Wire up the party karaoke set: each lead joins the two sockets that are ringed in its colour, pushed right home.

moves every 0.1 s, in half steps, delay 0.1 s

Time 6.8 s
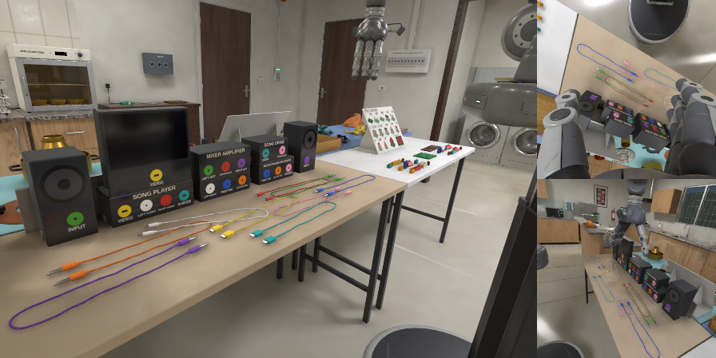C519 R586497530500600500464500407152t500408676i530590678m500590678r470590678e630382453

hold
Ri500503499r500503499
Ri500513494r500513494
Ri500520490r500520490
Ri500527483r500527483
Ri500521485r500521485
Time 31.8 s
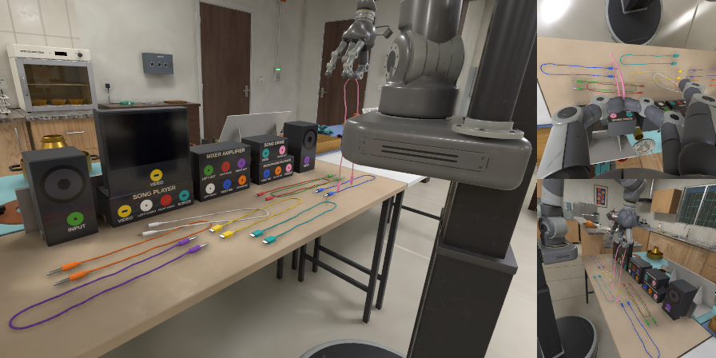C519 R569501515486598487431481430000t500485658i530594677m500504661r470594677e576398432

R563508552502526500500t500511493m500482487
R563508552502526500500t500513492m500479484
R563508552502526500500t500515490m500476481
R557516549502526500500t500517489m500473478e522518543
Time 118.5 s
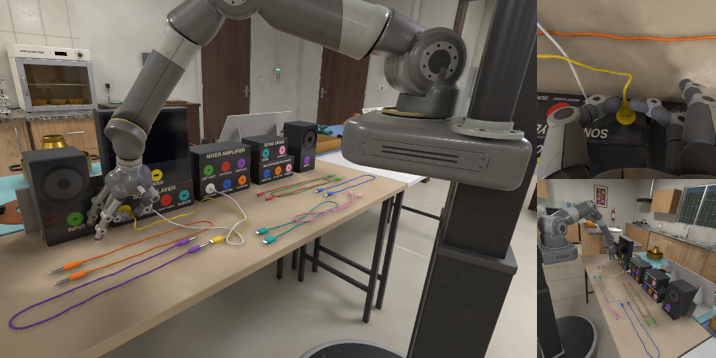C519 R404600445480595525429503430012t500480659i530595676m500515661r470594676e484464410

hold
R494498508502504502500
hold
hold
R500498502500502500500
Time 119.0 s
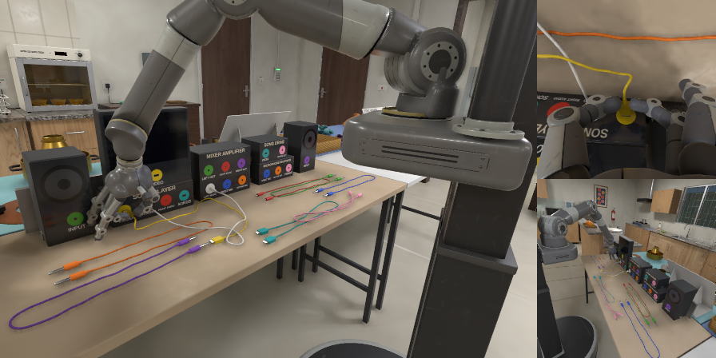C519 R404600445480595525429503430012t500480659i530595676m500515661r470594676e484464410

R506498494500500500500
R511500487
R517500483t500522484i500499500m500466474
R519500481498502498500t500519487i500496502m500470479r500496502
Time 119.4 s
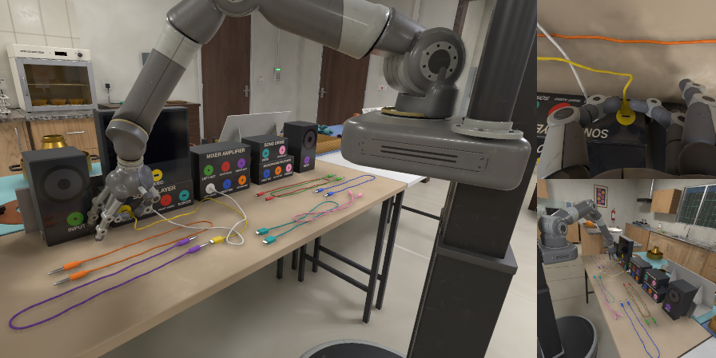C519 R405600443479595525429504430011t500480659i530595676m500515662r470594676e484462409

R521500481498504498500t500516490i500493503m500475484r500492503
R515500485t500512492i500494502m500480488r500494503
R509500489i500499500m500481488r500499500
R504498496i500503498r500504499
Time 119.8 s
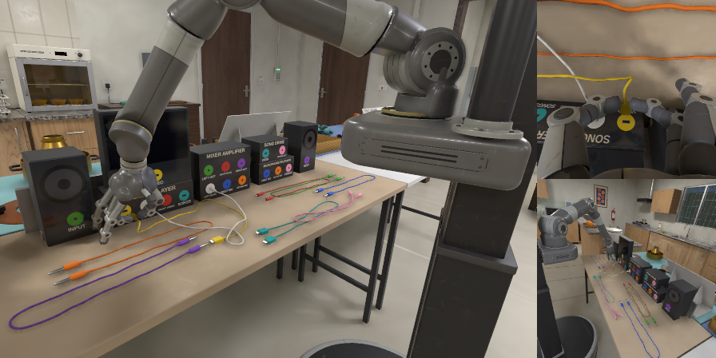C519 R409600439480595525428503431012t500480659i530589679m500515662r470588679e485460406

hold
Ri500504499r500504498
hold
hold
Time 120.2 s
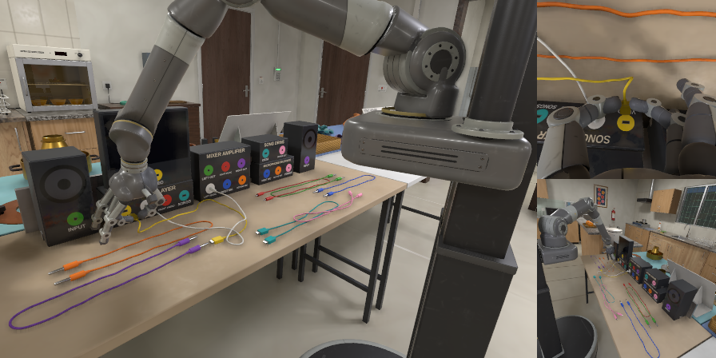C519 R409600439480595525428503431012t500480659i530592677m500515662r470592677e485460405

R498500502
R494500506
R489500513500498500500
R487500515500496500500
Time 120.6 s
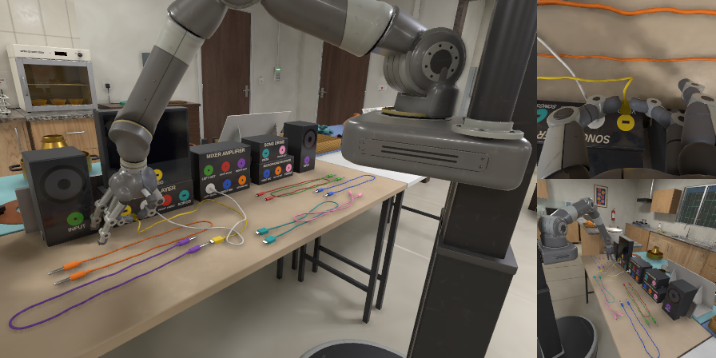C519 R409600439481595525428503431012t500480659i530594677m500515662r470593676e485460406

R487500515502496500500
R487500515
R489498511
R492500508
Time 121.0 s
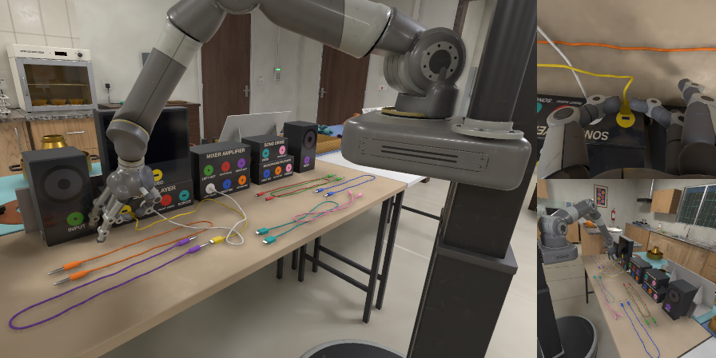C519 R406600443480595525429504429012t500480659i530594677m500515662r470593676e484462408

R494500506
R496500506
R496500504
R498498504500500502500
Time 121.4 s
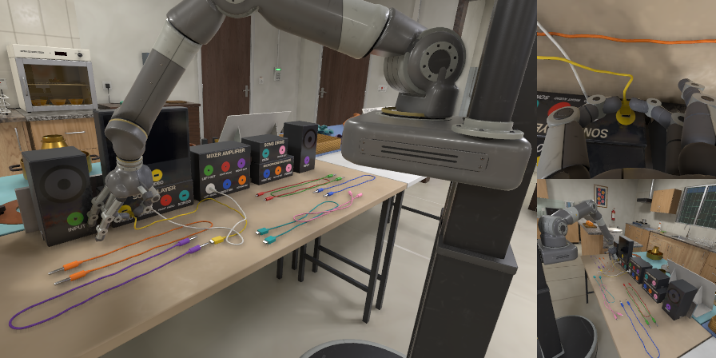C519 R404600444480595525430504429012t500480659i530594677m500515662r470593676e484463410

R498500504502500504500
Rt500513492i500501499m500479487r500501500
R496500504500500498500t500515491m500476484
R496496506496500494500t500517489m500473481
